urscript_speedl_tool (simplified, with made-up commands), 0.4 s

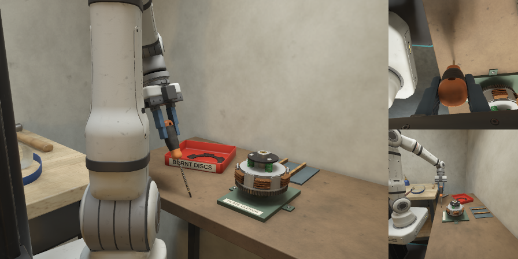R -60 230 809, 25 94 -24, 66 1 75, 32. Camera 384, 0 26 96, 100 -2 0

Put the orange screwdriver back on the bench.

speedl(in_tool([0.137, 0.000, 0.052, 0.00, 0.30, -0.02]), a=5)
rq_move(195)
